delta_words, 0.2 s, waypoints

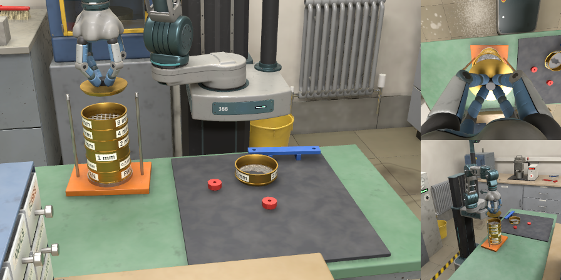R -248 427 1179, 0 100 0, 75 0 -67, 18, tips 0 -18 157, 18 0 157, 0 18 157, -19 0 157. Base. Camera 707, 0 45 89, 100 0 0

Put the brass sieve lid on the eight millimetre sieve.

R left 6 down 50 away 2 tipaway 0 close 14t500515493i479500488m500479488r522500488 B500500499
